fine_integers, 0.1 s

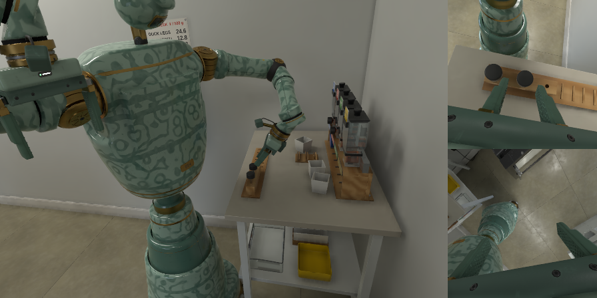R 250 -341 456, 0 0 -100, 0 -100 0, 110. L 269 250 118, -52 -22 -82, -38 93 0, 46. Base. Camera 730 -490 610, -58 68 -45, 79 61 -10
24957,-34107,45557,-31406,23,51,11000,26928,24977,11760,4909,-25000,1560,4614,0,0,0

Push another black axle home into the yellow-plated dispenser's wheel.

24948,-34089,45558,-31405,23,53,11000,26945,25011,11765,4918,-25013,1568,4614,15,8,-2
